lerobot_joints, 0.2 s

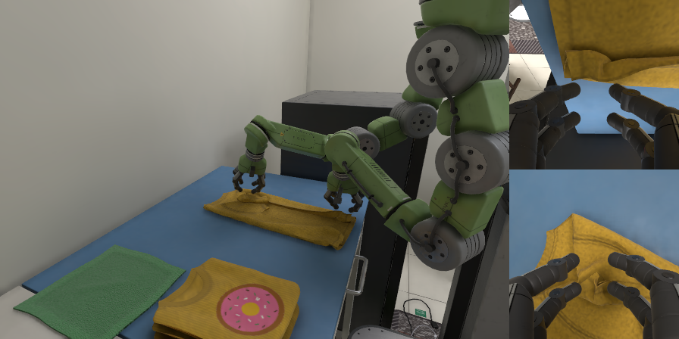R joints -27 13 39 54 116 117 -42, 627 -46 62, 34 -30 -89, -87 -45 -18, 29, tips 18 -23 146, 18 23 146, -18 23 146, -18 -23 146. L joints -35 -25 21 123 162 124 -3, 290 -66 55, -2 -51 -86, 100 -5 0, 30, tips 18 23 147, 18 -23 147, -18 -23 147, -18 23 147. Torso joints 693. Base. Camera 182 823 488, 40 -85 -35, -90 -43 -1
{"right_j1.pos": -27.2, "right_j2.pos": 13.4, "right_j3.pos": 38.9, "right_j4.pos": 54.4, "right_j5.pos": 115.5, "right_j6.pos": 116.5, "right_j7.pos": -41.6, "right_grip.pos": 23, "right_thumb_x.pos": 18.4, "right_thumb_y.pos": -22.7, "right_thumb_z.pos": 146.4, "right_index_x.pos": 18.4, "right_index_y.pos": 22.7, "right_index_z.pos": 146.3, "right_middle_x.pos": -18.4, "right_middle_y.pos": 22.6, "right_middle_z.pos": 146.4, "right_ring_x.pos": -18.4, "right_ring_y.pos": -22.8, "right_ring_z.pos": 146.5, "left_j1.pos": -35.2, "left_j2.pos": -24.8, "left_j3.pos": 21.1, "left_j4.pos": 123.0, "left_j5.pos": 161.5, "left_j6.pos": 124.3, "left_j7.pos": -2.6, "left_grip.pos": 23, "left_thumb_x.pos": 18.3, "left_thumb_y.pos": 23.0, "left_thumb_z.pos": 146.7, "left_index_x.pos": 18.4, "left_index_y.pos": -22.6, "left_index_z.pos": 146.8, "left_middle_x.pos": -18.4, "left_middle_y.pos": -23.1, "left_middle_z.pos": 146.9, "left_ring_x.pos": -18.4, "left_ring_y.pos": 23.1, "left_ring_z.pos": 146.7, "t1.pos": 693.1, "forward.pos": 0.0, "left.pos": 0.0, "turn_left.pos": 0.0}

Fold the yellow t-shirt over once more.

{"right_j1.pos": -25.9, "right_j2.pos": 12.8, "right_j3.pos": 39.5, "right_j4.pos": 54.7, "right_j5.pos": 115.5, "right_j6.pos": 117.9, "right_j7.pos": -41.9, "right_grip.pos": 21, "right_thumb_x.pos": 18.4, "right_thumb_y.pos": -20.7, "right_thumb_z.pos": 145.9, "right_index_x.pos": 18.4, "right_index_y.pos": 19.7, "right_index_z.pos": 145.8, "right_middle_x.pos": -18.4, "right_middle_y.pos": 19.6, "right_middle_z.pos": 145.9, "right_ring_x.pos": -18.4, "right_ring_y.pos": -19.8, "right_ring_z.pos": 146.0, "left_j1.pos": -37.8, "left_j2.pos": -23.9, "left_j3.pos": 21.6, "left_j4.pos": 122.3, "left_j5.pos": 159.3, "left_j6.pos": 124.7, "left_j7.pos": -0.3, "left_grip.pos": 22, "left_thumb_x.pos": 18.3, "left_thumb_y.pos": 21.5, "left_thumb_z.pos": 146.7, "left_index_x.pos": 18.4, "left_index_y.pos": -21.1, "left_index_z.pos": 146.8, "left_middle_x.pos": -18.4, "left_middle_y.pos": -21.6, "left_middle_z.pos": 146.9, "left_ring_x.pos": -18.4, "left_ring_y.pos": 21.6, "left_ring_z.pos": 146.7, "t1.pos": 693.1, "forward.pos": 0.0, "left.pos": 0.1, "turn_left.pos": 0.0}
